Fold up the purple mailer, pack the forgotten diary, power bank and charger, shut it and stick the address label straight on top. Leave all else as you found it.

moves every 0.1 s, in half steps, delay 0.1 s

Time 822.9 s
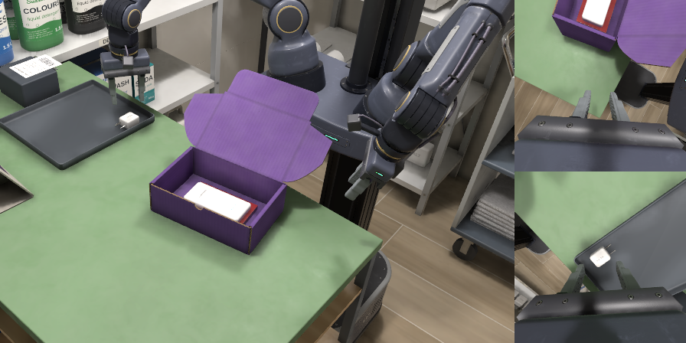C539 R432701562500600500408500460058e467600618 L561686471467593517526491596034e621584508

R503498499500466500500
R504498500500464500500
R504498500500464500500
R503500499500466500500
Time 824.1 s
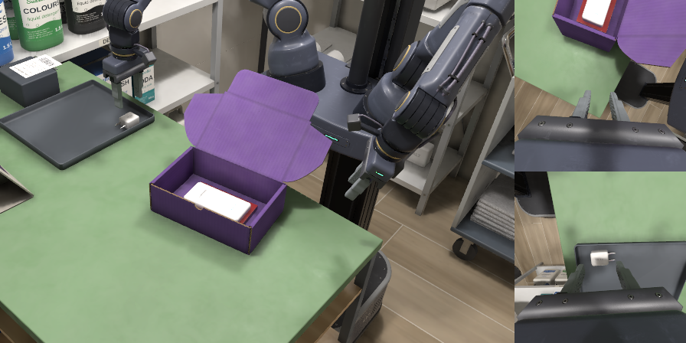C539 R433701561500600500443500418058e466602620 L561686471467593517526491596034e621583508

R502498501500538500500
R504498502500538500500
R503498504500536500500
R503498504499536502500
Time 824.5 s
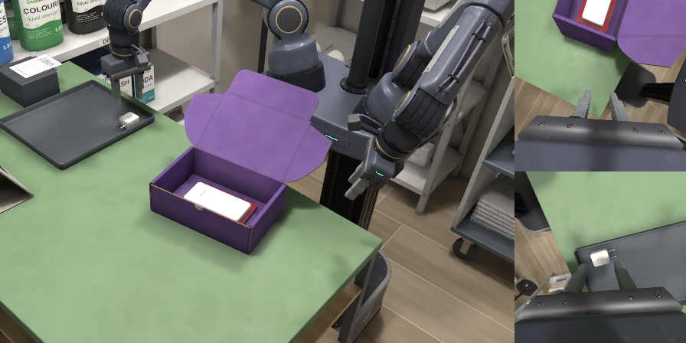C539 R433701561500600500426500433051e467601619 L561686471467593517526491596034e621583508

R501498503499538502500e500498500
R501498503500538500500
R502500505498538499500
R503500504498538499500
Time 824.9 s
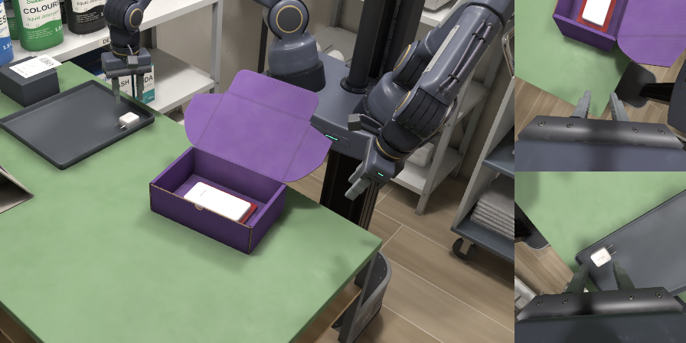C539 R432701562500600500409500459047e467600619 L561686471467593517526491596034e621583508

R503498504500538500500
R502498501500538500500
R501498503500538500500
R501498503500536500500
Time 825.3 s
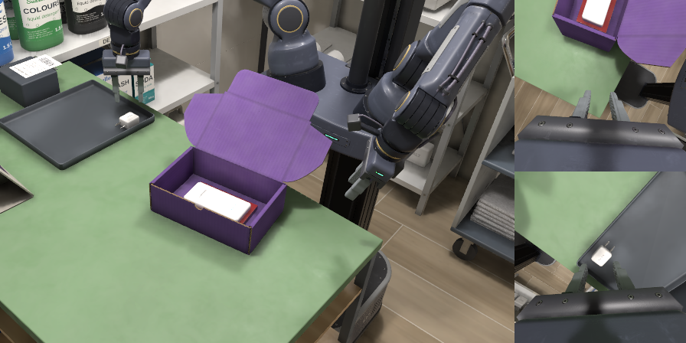C539 R433701562500600500401500487047e468598618 L561686471467593517526491596034e621583508

R503498504500536500500
R503498504500538500500
R503500504500538500500
R501500503500536500500
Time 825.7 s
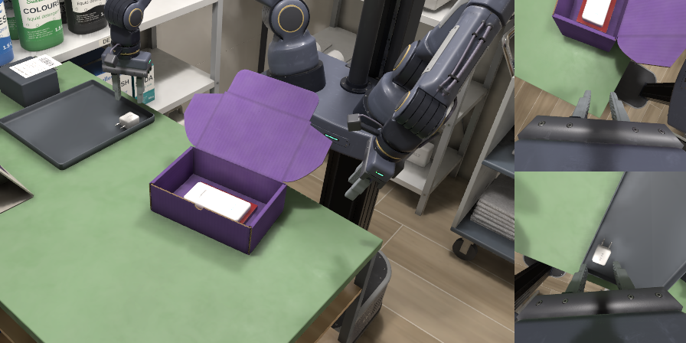C539 R433701563500600500401500516047e470597616 L561686471467593517526491596034e621583508

R501498503500536500500
R501496503500538500500
R502498505500538500500
R503500504500534500500
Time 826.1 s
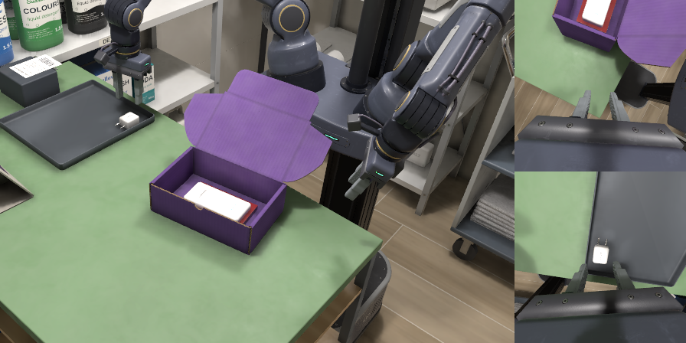C539 R433701563500600500410500543047e471596615 L561686471467593517526491596034e621583508

R502500501500520500500
R502498501500508500500
hold
hold
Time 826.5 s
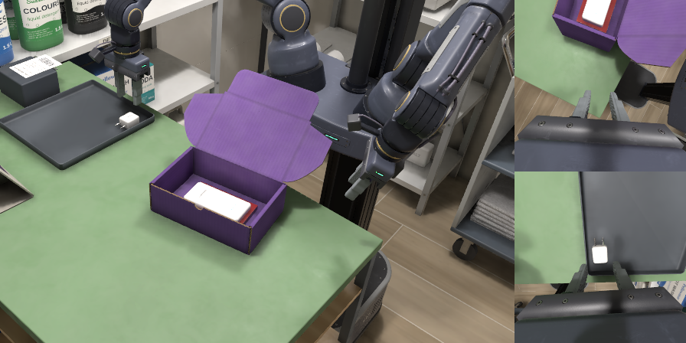C539 R433701563500600500418500557047e471595614 L561686471467593517526491596034e621583508

R502530501500500500500
R502560501500502500500
R502562501500504500500e470532488
R500548500
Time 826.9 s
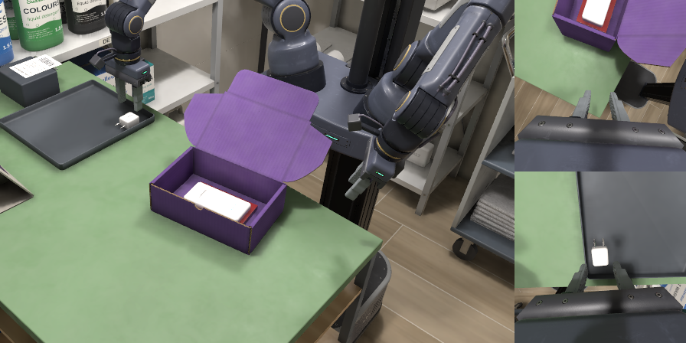C539 R433707563500600500418500558047e468598612 L561686471467593517526491596034e621583508

R502538501
R502530501
R502518501
R502506501500502500500
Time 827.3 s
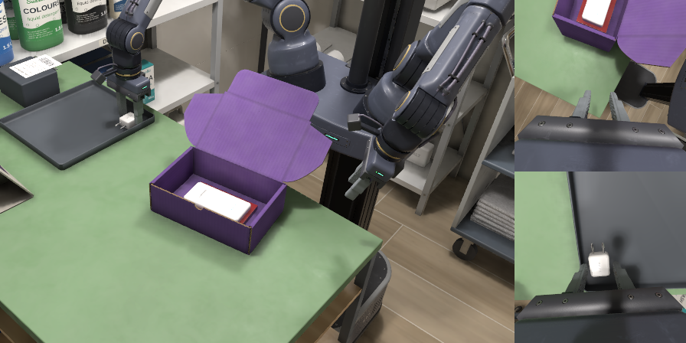C539 R433716563500600500419500559047e464603610 L561686471467593517526491596034e621583508

hold
hold
hold
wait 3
R502496501499500502471
